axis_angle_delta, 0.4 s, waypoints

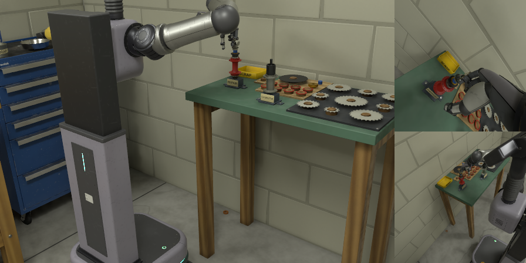R 462 -207 1048, 0 1 -100, 100 -4 0, 35, tips 12 7 104, 14 72 105, 5 37 63, -8 34 56. Base. Camera -961 -1235 1390, 70 60 -38, 64 -77 -3

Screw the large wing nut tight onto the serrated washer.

position: -0.4 -0.3 2.5; rotation: -0.26 0.10 0.96 1.3; gripper: 4.2; thumb: 0.0 -0.4 0.0; index: 0.3 0.6 0.1; middle: 0.0 0.0 0.0; ring: 0.0 0.0 0.0
base: 0.0 0.0 0.0
